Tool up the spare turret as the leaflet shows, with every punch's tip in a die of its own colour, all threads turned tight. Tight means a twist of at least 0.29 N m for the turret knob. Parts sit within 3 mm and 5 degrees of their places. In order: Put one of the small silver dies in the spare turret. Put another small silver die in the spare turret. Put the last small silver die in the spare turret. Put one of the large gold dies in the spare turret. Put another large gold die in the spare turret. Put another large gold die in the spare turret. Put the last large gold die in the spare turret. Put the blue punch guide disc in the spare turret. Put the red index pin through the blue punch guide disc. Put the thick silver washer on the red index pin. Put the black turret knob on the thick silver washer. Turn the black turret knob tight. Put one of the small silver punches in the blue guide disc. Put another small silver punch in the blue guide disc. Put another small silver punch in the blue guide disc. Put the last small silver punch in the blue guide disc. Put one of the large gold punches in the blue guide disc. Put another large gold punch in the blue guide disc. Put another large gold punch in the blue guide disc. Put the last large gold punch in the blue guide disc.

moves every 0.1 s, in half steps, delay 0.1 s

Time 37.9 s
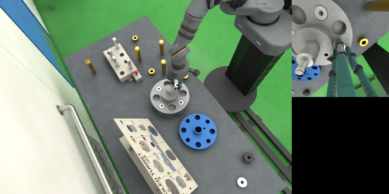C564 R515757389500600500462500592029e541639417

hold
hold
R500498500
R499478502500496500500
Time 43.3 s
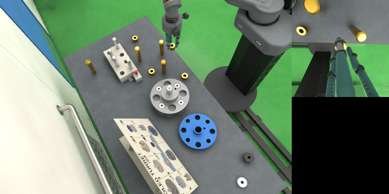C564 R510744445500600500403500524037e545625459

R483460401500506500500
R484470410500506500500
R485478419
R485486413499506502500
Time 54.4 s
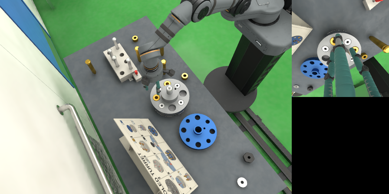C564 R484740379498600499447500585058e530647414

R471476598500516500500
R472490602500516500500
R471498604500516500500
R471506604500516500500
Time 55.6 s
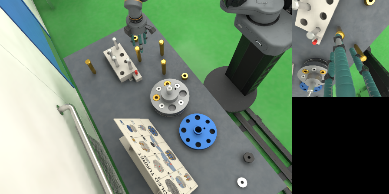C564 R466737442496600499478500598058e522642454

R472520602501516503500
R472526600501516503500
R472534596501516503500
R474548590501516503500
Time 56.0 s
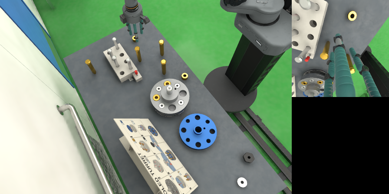C564 R460740465496600500490500599058e518649467

R477562581501514503500
R481574563501514504500
R485580544501514504500
R492572523501512503500
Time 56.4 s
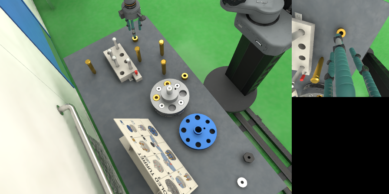C564 R454754485495600500503500600058e514663477

R495556509501508503500
R496530501
hold
hold
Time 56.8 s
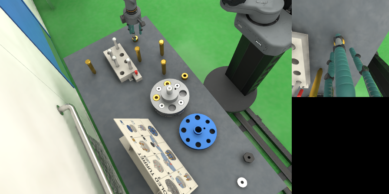C564 R453766488494600501509499600058e512672478

R500500500
R498502499
R496512501
R494524500500500500491
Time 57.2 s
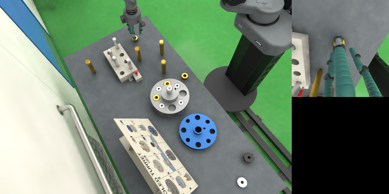C564 R453766488493600501509499600058e512672478

R496532501
R496528501
R497516501
hold
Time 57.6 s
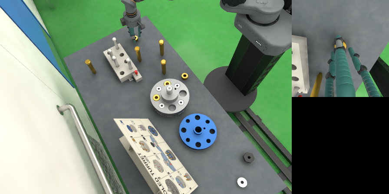C564 R452771488494600501509499600050e511679478

hold
R500500500500500500479
hold
hold
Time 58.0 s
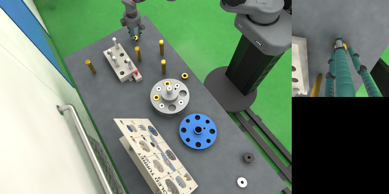C564 R452772488494600501509499600049e511679478

hold
hold
hold
hold
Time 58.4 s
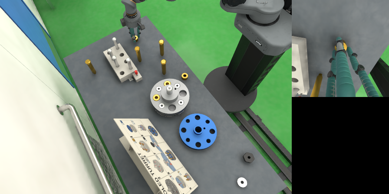C564 R452772488494600501509499600037e511679478

hold
hold
hold
R501478498500502500500
R501452496
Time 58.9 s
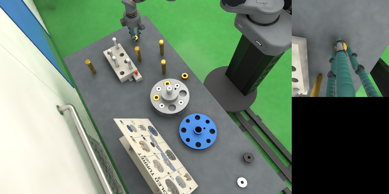C564 R452772488494600501509499600037e511679478

R506426487500502500500
R517414476500504500500e513416494
R527414458500506500500
R536422445501506498500
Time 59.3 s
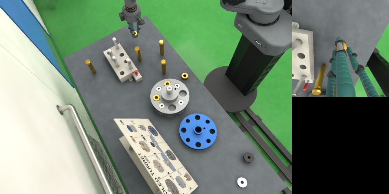C564 R453759486493600501511499599037e513665477

R543434430499506497500
R548448421499506497500
R554460417
R555468413501504498500
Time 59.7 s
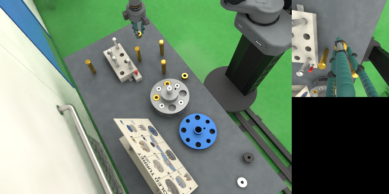C564 R463744470493600502516499599037e520646470

R555476411501506498500
R554480409499506497500
R555484411499506497500
R555484413499506497500
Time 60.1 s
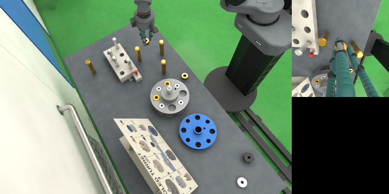C564 R475739451493600502520499598037e528634458

R555484413500506500500
R555484411500504500500
R555486411501504498500
R555486411499506497500
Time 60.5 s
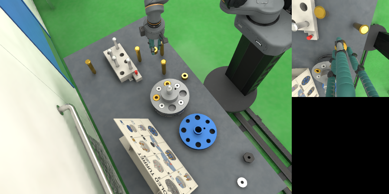C564 R487736432493600502524499597037e536627447

R554486410499506497500
R553484412500504500500e532490456
R555484413500504500500
R555484413498506499500
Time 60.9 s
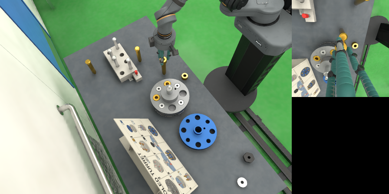C564 R498733415493600503528499596037e543624436

R555486411499506497500
R555488411501506498500
R553496412500506500500
R552508416
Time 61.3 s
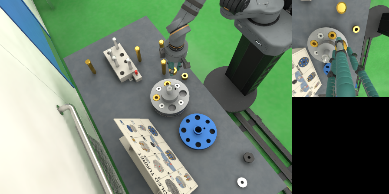C564 R511730393494600503533499595037e550622426

R545528429500504500500
R537548441500504500500
R525568458498504499500
R517576474498504499500
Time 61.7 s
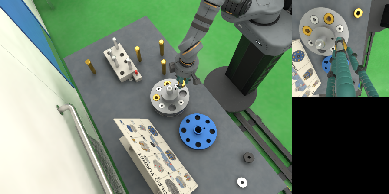C564 R521738379494600504536498593037e552625413

R510568489498504499500
R504554495
R501528498497502501500
R500508500
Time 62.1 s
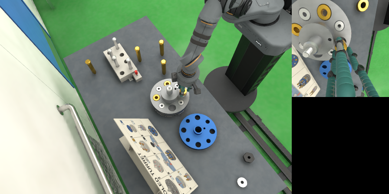C564 R522752376495600504538499593037e549633405

hold
hold
R501500503
R501504504
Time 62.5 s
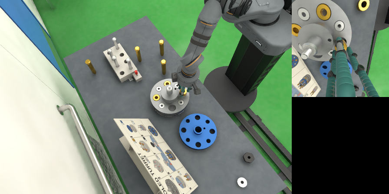C564 R522752376494600503538500592037e549633405

R501506504
R501510504
R501514503
R501516503
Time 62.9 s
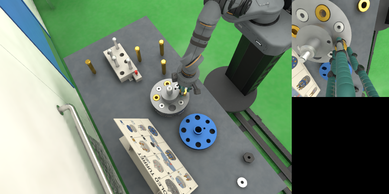C564 R522754377494600503538500592037e548634404

R500514500
R500512500
R500506500
hold
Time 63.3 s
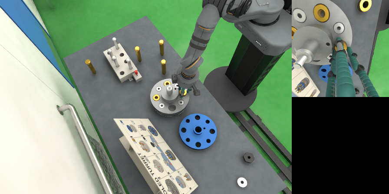C564 R522757377494600503538500592037e547636403

hold
R500500500500500500510
R500500500500500500507
hold
hold
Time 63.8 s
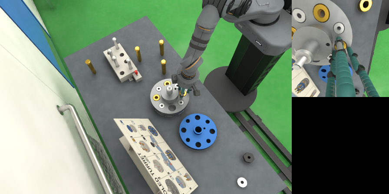C564 R522757377494600503538500592043e547636403

R502498501
R501480503500498500500
R501458504501496498514
R503442516501494498500
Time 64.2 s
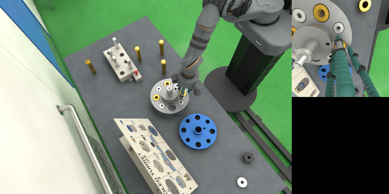C564 R523755377494600503538500593044e548635404

R505440529499492497500
R507462553499492497500
R510488571499492496500
R511510573499492496500
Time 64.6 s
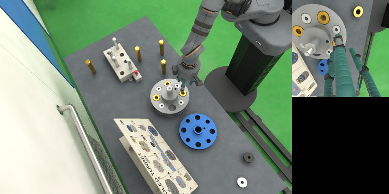C564 R524744384495600502533500594058e551626413

R512526570499490496500
R512540572499490496500
R512552576501490496500
R511560567499490497500
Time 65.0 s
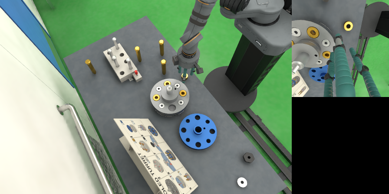C564 R526749399498600500526500597058e549626422

R508564551499490497500
R506558532501492498500e470544500
R503546516501496498500
R500524506
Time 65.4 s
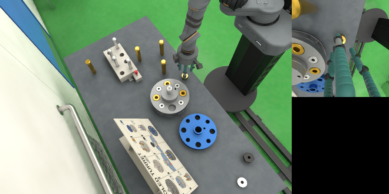C564 R527761410499600500520500598058e541633424

hold
hold
hold
R502514501
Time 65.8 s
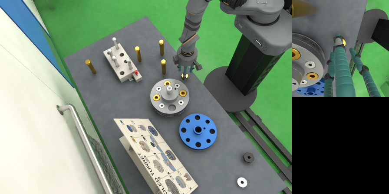C564 R528766412500600500519500598058e540636423

R501528503500498500491
R499530502
R499526502
R500516500
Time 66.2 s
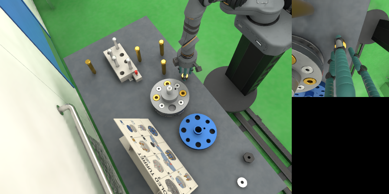C564 R528770412500600500518500598050e538639422

hold
hold
R500500500500500500479
hold
hold
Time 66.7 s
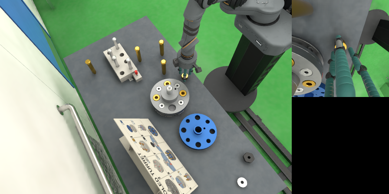C564 R528772412500600500518500598049e537641421

hold
hold
hold
hold
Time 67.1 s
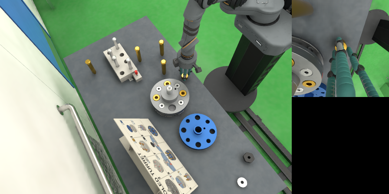C564 R528772412500600500518500598037e537641421

hold
hold
hold
R500478500
R499452497500498500500
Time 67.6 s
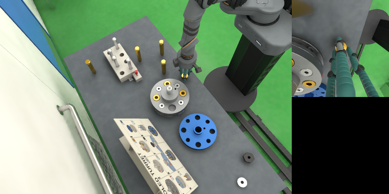C564 R528772412500600500518500598037e537641421

R494430485500494500500
R490416473500492500500
R484414459500492500500
R478416446500492500500
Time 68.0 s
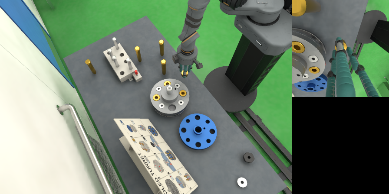C564 R527761410500600500515500599037e543630425

R475422437501490498500
R472426432500490500500
R470430426500490500500
R471434425499492502500
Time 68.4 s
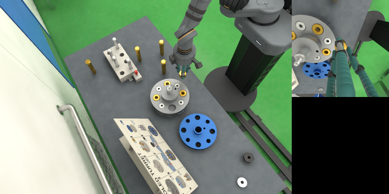C564 R523743398501600500508500600037e549624424

R472446432499492502500
R475456437499492502500
R471460429500492500500
R468466420500492500500
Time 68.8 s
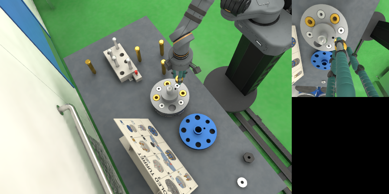C564 R516729382500600500501500600037e550624418

R470488420499492502500
R472514427499492502500
R476544441499492502500
R482572454499492502500
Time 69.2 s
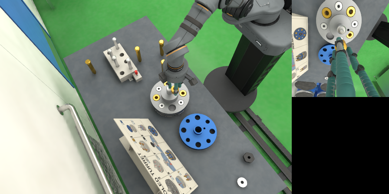C564 R510726365501600501495500600037e546631405

R487588468497492503500
R494588481497492501500
R498574493497492501500
R499558497
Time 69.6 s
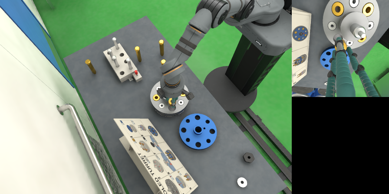C564 R507743358501600501489499599037e541643397

R499532502499498502500
hold
hold
hold
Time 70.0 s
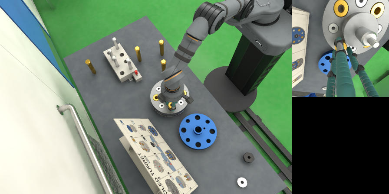C564 R507751357500600500487500599037e540647395

R501502498
R501506496
R501510496
R501514498
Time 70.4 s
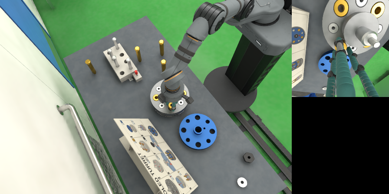C564 R507752357500600500487500599037e540647395

R500516500
R499518502
R500518500
R500516500
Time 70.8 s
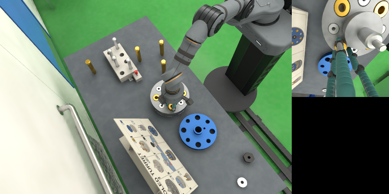C564 R507755357500600500487500599037e539649394

R500508500
hold
hold
R500500500500500500510
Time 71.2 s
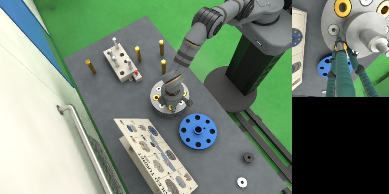C564 R507758357500600500487500599037e539651393

R500500500500500500507
hold
hold
R502498501
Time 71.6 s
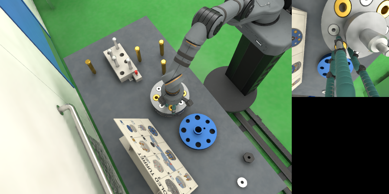C564 R507758357500600500487500599044e539651393

R505484497500498500500
R511470491501496503540
R529470476502492507540
R552482458503488510540
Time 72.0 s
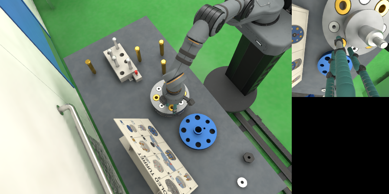C564 R508754355498600500485499599047e540648394

R567496447504484512540e555494464
R570506443506484513540
R564510448504486512535
R558512452503486510500
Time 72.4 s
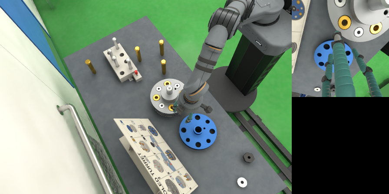C564 R523753344489599503474495597080e551646386

R561518451502486511500
R567522447502484511500
R566526448502484511500
R555530455501486511500
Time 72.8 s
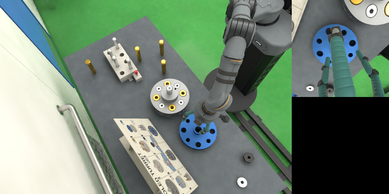C564 R536757334481598503464490593102e563648377

R536532468499490508500
R519530481500492506500
R508518494
R503506499
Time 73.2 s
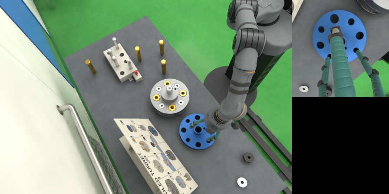C564 R543764328475597503459487590102e571653370

R500500500
hold
hold
R502508501
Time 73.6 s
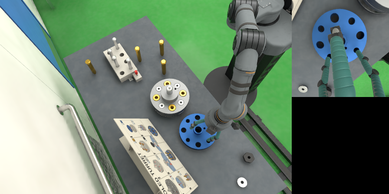C564 R543764328475597502459487590102e571654369

R504516501
R504520501
R501520503
R501520503
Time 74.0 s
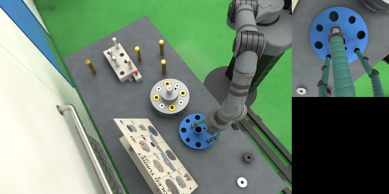C564 R544767328475597502459487590102e571656369

R500520500
R500520500
R500518500
R500516500
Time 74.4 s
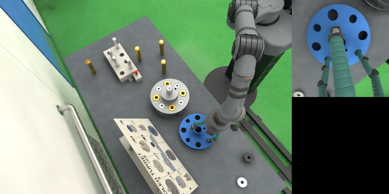C564 R544772328475597502459487590102e571659368

R498514499
R498508499
R497504501499500502460
R497504501499500502490
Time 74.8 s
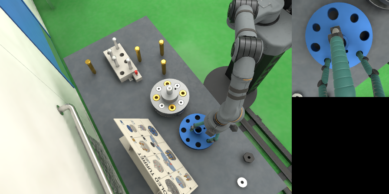C564 R544774328475597502458487590102e571661367

R497504501500500500490
R498504499502500501490
R498504499501500503490
R497504501501500503490
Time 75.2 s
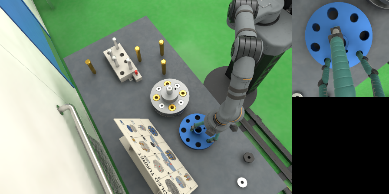C564 R544774328475597502458488590099e571661367

hold
hold
R496486501
R496466501501498503500
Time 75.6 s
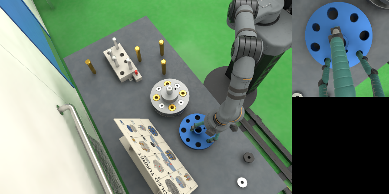C564 R544774328475597502458488590098e571660367

R496440501
R497418501499496504500
R497400508499494504500
R493398515499494504500
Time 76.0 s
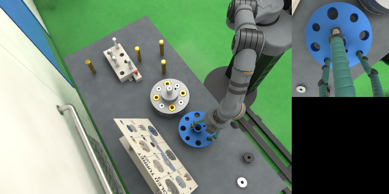C564 R543763329476597502456487589098e570654370

R485404520499496504500
R480412529501496504500
R475416536501496504500
R473420542499494502500
